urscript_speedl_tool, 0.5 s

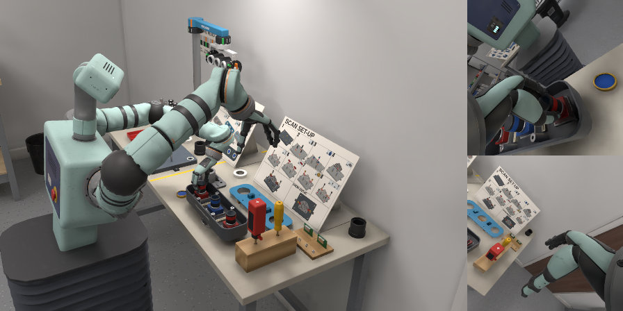R 62 482 994, 0 100 1, 87 0 50, 81, tips 13 -10 103, 18 89 104, 3 90 105. L -110 857 1422, -1 100 0, 68 0 73, 29, tips 16 -18 104, 18 -60 106, 3 -58 105. Base. Camera 1746, 1 46 89, 100 -1 0

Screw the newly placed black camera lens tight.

speedl(in_tool([0.000, 0.001, 0.000, 0.00, 0.00, 0.00]), a=5) # right
rq_move(0) # right
set_thumb([0.000, 0.000, 0.000]) # right
set_index([0.000, 0.000, 0.000]) # right
set_middle([0.000, 0.000, 0.000]) # right
speedl(in_tool([0.000, 0.000, 0.002, 0.00, 0.00, 0.00]), a=5) # left
rq_move(110) # left
set_thumb([-0.003, 0.014, 0.000]) # left
set_index([0.000, -0.020, -0.002]) # left
set_middle([0.002, -0.026, -0.001]) # left
set_base([0.000, 0.000, 0.000])
